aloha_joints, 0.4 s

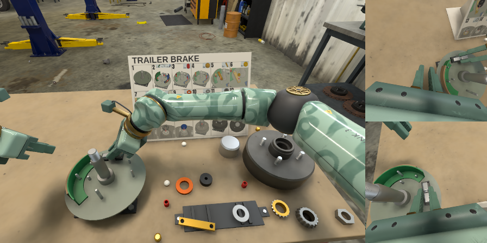R joints 93 13 -93 86 -103 50 -26, 525 119 898, 9 66 -74, 99 -14 0, 14. L joints 93 69 -81 119 -124 75 0, 527 269 954, 44 -26 -86, -51 -86 -1, 13. Torso joints 256. Base. Head -12 42. Camera 182 -17 1297, 73 -15 -67, -21 -98 0
[1.622, 1.207, -1.406, 2.080, -2.161, 1.317, -0.003, 0.12, 1.617, 0.230, -1.630, 1.499, -1.791, 0.867, -0.452, 0.13, 0.256, 0.000, 0.000, 0.000, -0.208, 0.735]

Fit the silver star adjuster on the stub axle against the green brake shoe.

[1.623, 1.207, -1.405, 2.079, -2.161, 1.318, -0.004, 0.12, 1.618, 0.222, -1.632, 1.491, -1.789, 0.874, -0.453, 0.08, 0.256, 0.000, 0.000, 0.000, -0.207, 0.735]
